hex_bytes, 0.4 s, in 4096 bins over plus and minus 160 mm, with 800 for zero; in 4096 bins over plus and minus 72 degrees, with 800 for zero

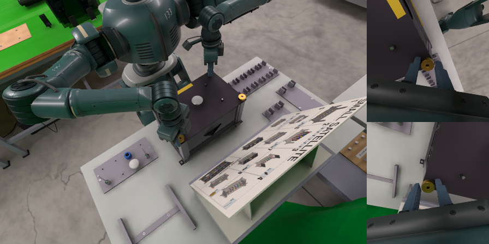R -75 570 297, 5 100 -1, 43 -1 90, 32. L 46 569 597, 0 100 1, 7 -1 100, 32. Base. Camera 763, -9 84 53, 99 11 0

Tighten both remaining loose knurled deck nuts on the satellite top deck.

7FF8008007F9804304B587FE7FF7FA8007FE304B4F800800800
